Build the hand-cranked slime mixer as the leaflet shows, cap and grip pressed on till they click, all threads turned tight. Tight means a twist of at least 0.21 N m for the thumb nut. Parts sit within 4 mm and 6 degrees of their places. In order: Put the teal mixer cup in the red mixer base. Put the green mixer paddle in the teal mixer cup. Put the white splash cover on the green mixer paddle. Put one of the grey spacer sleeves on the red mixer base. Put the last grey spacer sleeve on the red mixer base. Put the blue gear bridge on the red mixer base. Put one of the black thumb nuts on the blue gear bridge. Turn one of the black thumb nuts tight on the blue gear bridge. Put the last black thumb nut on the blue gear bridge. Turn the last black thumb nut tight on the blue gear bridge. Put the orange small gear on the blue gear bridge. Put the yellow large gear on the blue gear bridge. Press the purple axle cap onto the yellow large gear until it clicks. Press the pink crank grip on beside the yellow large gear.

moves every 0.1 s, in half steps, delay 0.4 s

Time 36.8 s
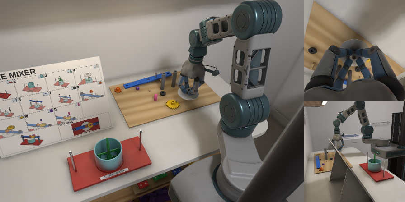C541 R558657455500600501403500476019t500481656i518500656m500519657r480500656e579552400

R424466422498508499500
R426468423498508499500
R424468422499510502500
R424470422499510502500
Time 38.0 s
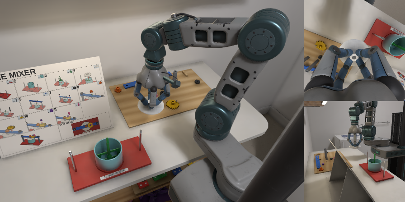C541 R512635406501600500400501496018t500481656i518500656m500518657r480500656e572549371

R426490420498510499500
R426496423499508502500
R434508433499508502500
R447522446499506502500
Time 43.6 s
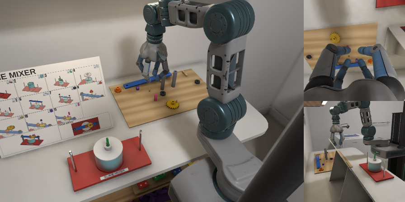C541 R516634449500600499411501546036t500472658i527500658m500527657r472500658e557550391

R537554579503512499500
R527566558502508501500
R514582530502504501500
R503594509
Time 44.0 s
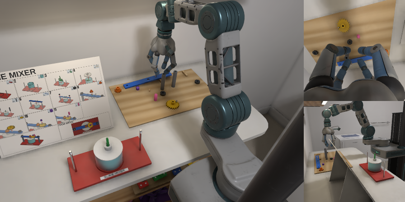C541 R527639470500600499416500555036t500472658i527500658m500527657r472500658e557555406

R498588499
R498574496
R499554497
R498534499
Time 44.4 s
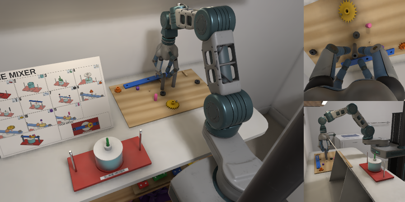C541 R532655481500600499419500559036t500472658i527500658m500527657r472500658e557563418

R498516499
hold
hold
hold
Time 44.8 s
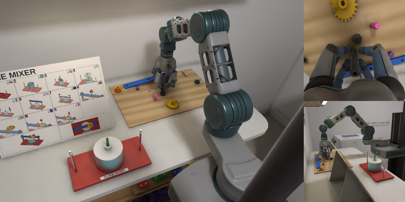C541 R532669480500600500419500559036t500472658i527500658m500527657r472500658e555567422

hold
Rt500512500i489500500m500489500r512500500
Rt500504498i494500498m500495498r506500498
Rt500504499i496500499m500497500r504500499
Rt500505500i495500500m500496500r505500500
Rt500503501i497500501m500497501r503500501
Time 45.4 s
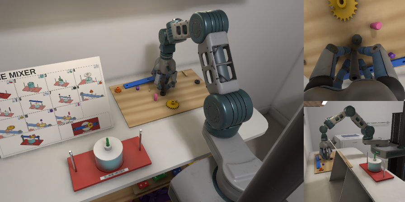C541 R532670480500600500419500559036t500472658i527500658m500527657r472500658e555568423

Rt500504500i496500500m500496500r504500500
Rt500502499i497500499m500498499r503500499
Rt500506497i492500496m500493496r507500496
Rt500508496i489500494m500489494r511500494
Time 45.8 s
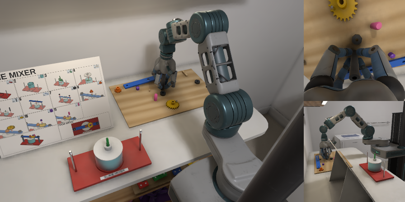C541 R532670480500600500419500559022t500480657i520500657m500521657r479500657e555568423

Ri489500494
Ri489500494m500490495r510500495
Rt500507496i488500494m500489495r511500494
hold
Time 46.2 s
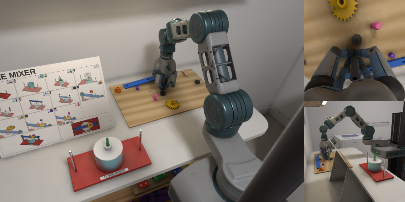C541 R532670480500600500419500559015t500483657i517500657m500518657r483500657e555568423

hold
R500484500m500489494
R499464497
R488446482
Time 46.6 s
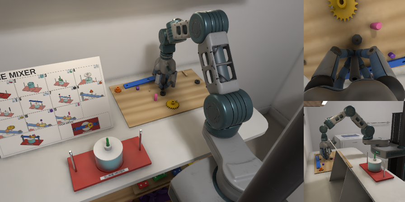C541 R532670480500600500419500559014t500484656i516500656m500517656r484500656e555568423

R476436463
R460438440t500508496i487500493m500488494r512500494
R449446424t500510496i485500492m500486493r514500493
R444456418t500511494i483500490m500484491r516500491
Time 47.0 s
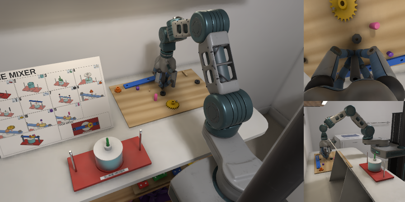C541 R532667480500600500419500559014t500484656i516500656m500517656r484500656e555566422

R443462415i482500489m500483490r517500490
R443466412t500511494i482500490m500483491
R443468412
R441470411
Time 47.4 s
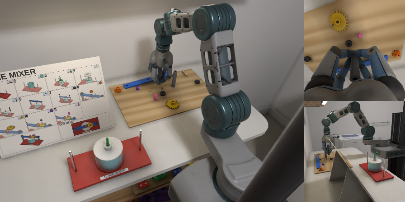C541 R524654469499600501419499559013t500484656i516500656m500517656r484500656e554558410

R441474411
R441476411
R441476411
R442476410
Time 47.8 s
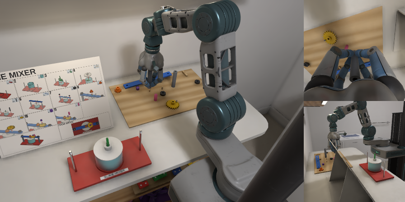C541 R512647451500600501419499559013t500485656i516500656m500516656r484500656e552553397

R440478408
R439478410
R439480410
R441480411
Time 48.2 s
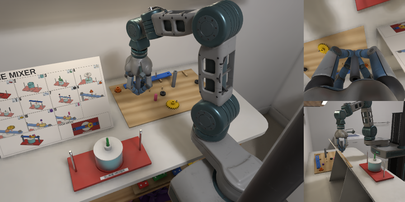C541 R500641432500600501419499559013t500485656i516500656m500517656r484500656e549550386

R441482411
R439482410
R439484410
R439486410
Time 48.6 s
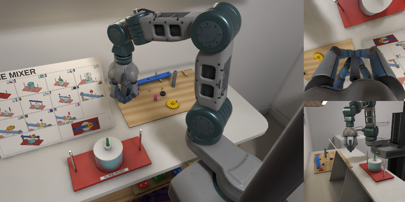C541 R487637413500600500419500559013t500485656i516500656m500517656r484500656e546549377

R440488408499500502500
R440490408
R440494408
R441502411
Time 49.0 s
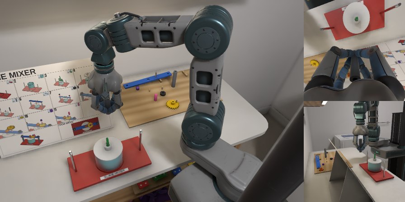C541 R474633394500600500419500559013t500485656i516500656m500517656r484500656e540549370

R445510416
R454520432
R466530449t500509495i484500491m500485492r515500492
R483530472t500508496i486500492m500487493r513500493
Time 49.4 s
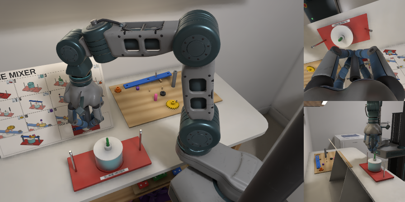C541 R461631375499600500419499559013t500485656i516500656m500517656r484500656e531550364

R493526488t500507497i488500494m500489495r511500495
Rt500508496i486500492m500487493r513500493
R500506500t500507497i488500494m500489495r511500495
hold
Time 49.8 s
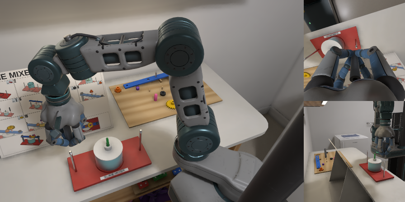C541 R452635360500600500419500559013t500485656i516500656m500517656r484500656e522552358

Rm500489494
hold
R502498501
hold
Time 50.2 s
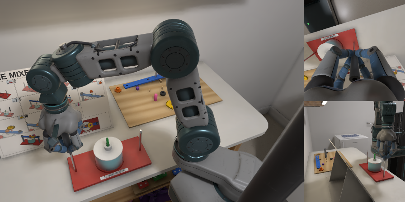C541 R451639358499600500419499559013t500484656i516500656m500517656r484500656e520553357

hold
hold
R500502500
R500504500503500499500
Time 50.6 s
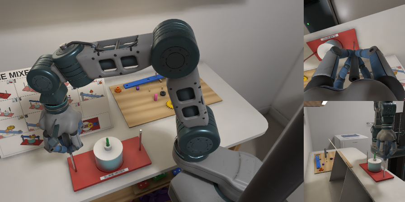C541 R451639358499600500419499559014t500484656i516500656m500517656r484500656e520553357

R500506500
R498506499
R500508500
R500508500
R500510500
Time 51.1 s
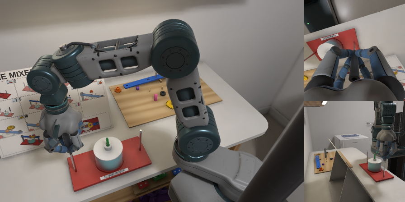C541 R451639358499600501419499559014t500484656i516500656m500517656r484500656e520553357

R502510501
R502508501
R500502500
hold
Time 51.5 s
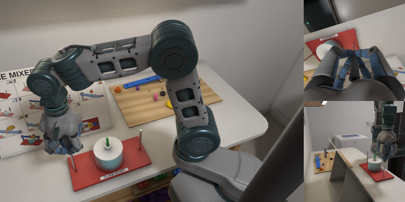C541 R450641358499600501419499559014t500484656i516500656m500517656r484500656e520553357

hold
hold
R500522500
R500548500
R502574501
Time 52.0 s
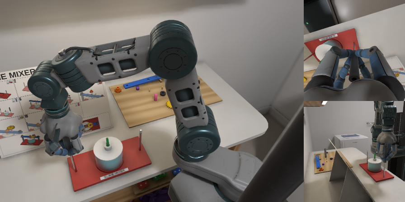C541 R450642358499600501419499559014t500484656i516500656m500517656r484500656e519553357

R500586500t500508496i487500493m500488494r513500493
R500584500t500509495i485500492m500486493r515500492
R500574500t500511495i483500491m500484492r517500491
R500556500t500511494i482500490m500483491r518500490
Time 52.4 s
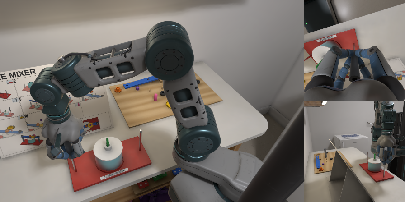C541 R450649358500600501419499559014t500484656i516500656m500517656r484500656e517554357

R500536500
R500516500t500509496i485500492m500486493r515500492
Rt500507497i488500494m500490495r512500494
hold
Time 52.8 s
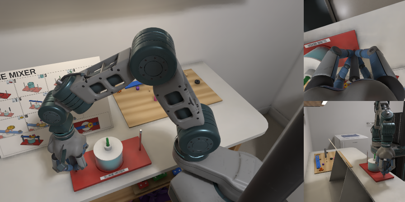C541 R450666358500600501419499559013t500484656i516500656m500516656r484500656e510558357

R500500500
hold
Rt500504498i494500497m500495497r506500497
Rt500499500i499500500m500499500r499500500
Rt500498500i502500500m500502500r498500500
Rt500496500i504500500m500504500r496500500
Rt500491500i509500500m500509500r492500500
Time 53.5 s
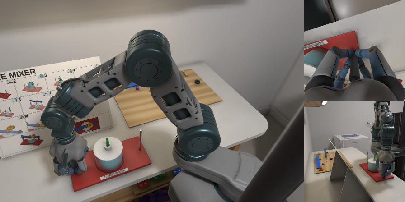C541 R450669358499600501419499559015t500483657i517500656m500517656r483500657e508559357

Rt500491501i509500501m500509501r492500501
Ri506500501m500505501
Rm500502501
R500488500i501500500
R500468500i501500500r499500500
R500440500
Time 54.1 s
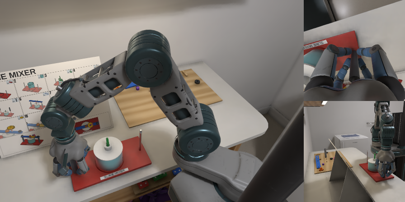C541 R450669358499600501419499559031t500475657i524500657m500525656r476500657e508559357

R500414500
R502400501
R500400500
R508414510
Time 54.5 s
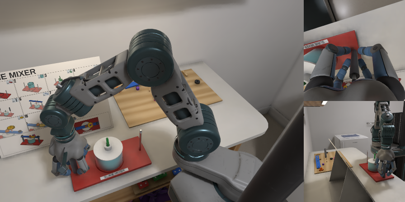C541 R450666358499600501419499559035t500473657i527500657m500527657r473500657e509558357

R520430525
R536448550498498499500
R552462570
R562474584499498497500
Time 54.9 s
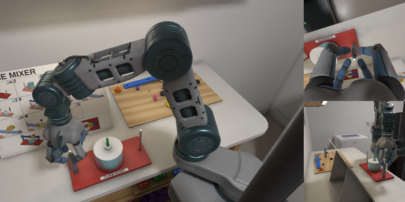C541 R450647358499600501419498559035t500473657i527500657m500527657r473500657e518554357

R565482588501498498500
R565488588501498498500
R566492589
R566494589500498500500
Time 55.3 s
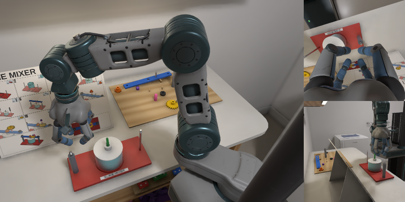C541 R457635368499600500419499558035t500473657i527500657m500527657r473500657e528551361

R566496589500496500500
R566498589
R566500589499498497500
R566502589
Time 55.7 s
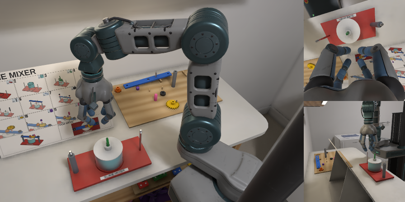C541 R471632386499600501418499557035t500473657i527500657m500527657r473500657e539549367

R566502589501498498500
R566504589
R565504588500498500500
R565504588500496500500
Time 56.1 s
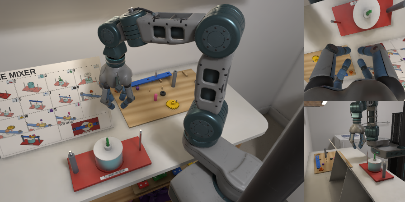C541 R485631405499600500417499555035t500473657i527500657m500527657r473500657e548549373

R566504589
R566506589
R565508588501498498500
R565510588
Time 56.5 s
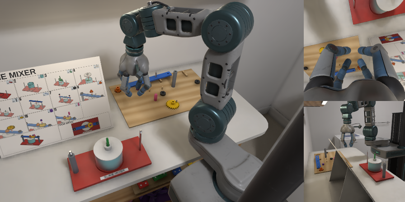C541 R499632423500600500416500554035t500473657i527500657m500527657r473500657e554549380

R565510588502498501500
R566512589502498501500
R566512589501496498500
R565516588
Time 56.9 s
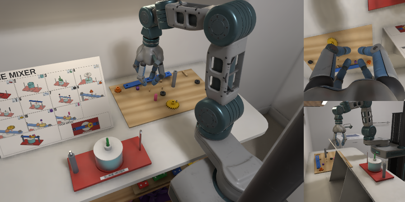C541 R513633442500600500415500552035t500473657i527500657m500527657r473500657e557550388

R564520585502498501500
R566524586502498501500
R562530584
R553540573
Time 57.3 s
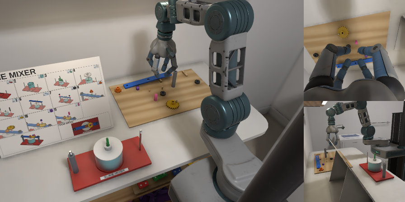C541 R527636461500600500413500550035t500473657i527500657m500527657r473500657e560552399

R540550555503498499500
R526564536
R511584517
R501590503
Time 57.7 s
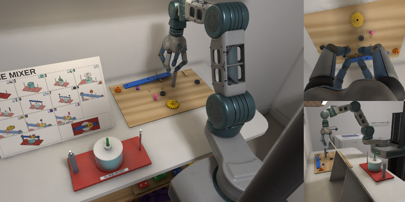C541 R540641479500600499413500549035t500473657i527500657m500527657r473500657e563558413

R497584498
R498564496
R499544497
R501524498
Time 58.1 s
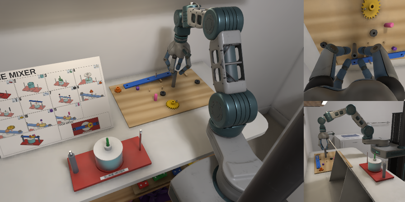C541 R547654487500600500412500548035t500473657i527500657m500527657r473500657e565564422

R500510500
hold
hold
hold
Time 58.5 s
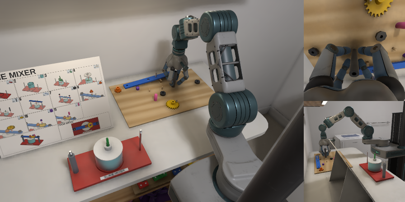C541 R546669487500600500412500548035t500473657i527500657m500527657r473500657e563568426

hold
Rt500511500i489500500m500489500r511500500
Rt500503498i495500498m500495498r505500498
Rt500504500i497500500m500496500r503500500
Rt500504500i496500500m500496500r504500500
Rt500503501i497500501m500497501r503500501
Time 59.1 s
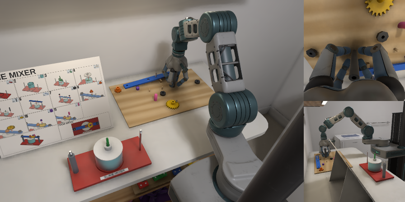C541 R546670487500600500412500548035t500473657i527500657m500527657r473500657e563569426

Rt500505500i496500500m500496500r504500500
Rt500503499i497500499m500496499r503500499
Rt500507497i490500495m500489495r510500495
Rt500511494i484500491m500483491r516500491
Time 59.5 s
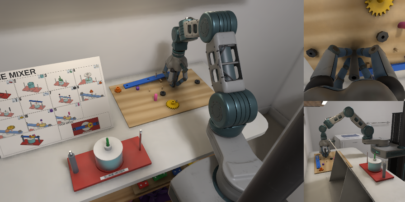C541 R546670487500600500412500548022t500479657i521500657m500520657r479500657e563569426

Rt500510495i485500492m500485491
Rt500509495r513500493
Rt500510495i485500492m500484491r514500492
Ri484500492r515500492
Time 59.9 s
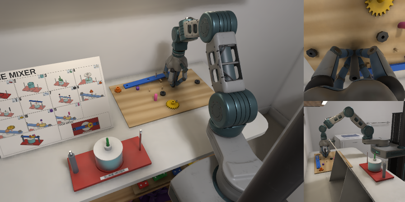C541 R546670487500600500412500548015t500483657i518500657m500517657r483500657e563569426

hold
R500500500
R500498500m500483491
R500484500
R499464497
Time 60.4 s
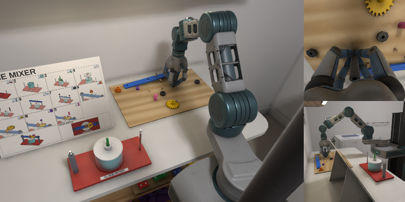C541 R546670487500600500412500548013t500484656i516500656m500516656r484500656e563569426

R492442480
R483430460500498500500
R473430435
R470438418497496501500t500511494i482500490m500482490r517500491
R465448408497496501500
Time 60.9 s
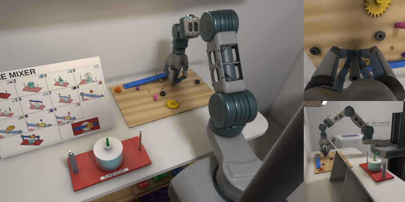C541 R546665486500600501412500548013t500484656i516500656m500516656r484500656e564567425

R463456404498496499500
R461460403498496499500e508468422
R460464400
R462468401497496501500
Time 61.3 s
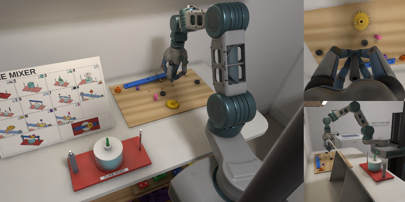C541 R541651472500600501411499546013t500484656i516500656m500516656r484500656e564558412

R460470400
R459470399497496501500
R460470397498496499500
R460472397498496499500
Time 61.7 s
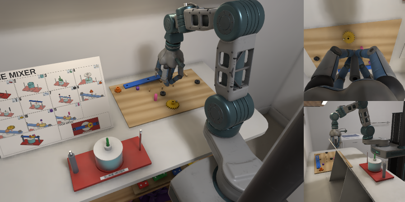C541 R533643452500600501410499544013t500484656i516500656m500516656r484500656e565551395

R460476397497496501500
R460478397497496501500
R460480397498496499500
R458482396498496499500
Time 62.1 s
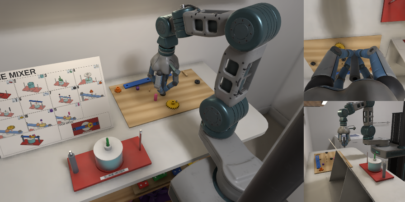C541 R524637431500600501409499542013t500484656i516500656m500516656r484500656e568548380

R458486396497496501500
R460494397499496502500
R462504401500496500500
R469520420498496499500
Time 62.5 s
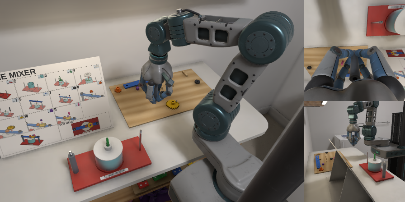C541 R516632409500600501408499540013t500484656i516500656m500516656r484500656e572549369

R478530443
R488532468497498501500
R496526488
R499516497
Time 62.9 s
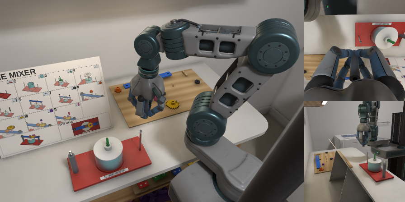C541 R508632389499600502407499537013t500484656i516500656m500516656r484500656e575551363

hold
hold
hold
hold
